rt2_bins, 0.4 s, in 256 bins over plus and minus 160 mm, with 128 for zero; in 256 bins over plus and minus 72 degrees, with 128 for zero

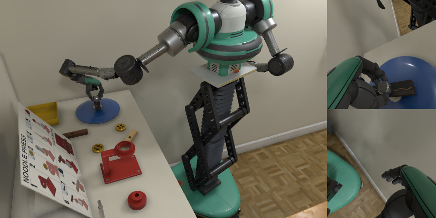R 135 -198 820, -42 -1 -91, 91 3 -42, 96, tips 15 -12 123, 21 106 124, 4 106 125, -13 107 122, -28 104 102. L 345 521 966, 0 0 -100, -2 100 0, 18, tips 12 -31 124, 24 -65 125, 5 -63 125, -10 -40 63, -21 -40 57. Base. Camera -757 959 1711, 63 -51 -58, -62 -79 1

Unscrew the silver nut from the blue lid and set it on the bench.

0 128 128 128 128 128 128 0 128 128 128 128 128 128 128 128 128 128 128 128 128 128 128 126 128 128 129 129 209 247 129 128 128 128 128 128 128 128 128 128 128 126 128 128 126 128 128 128
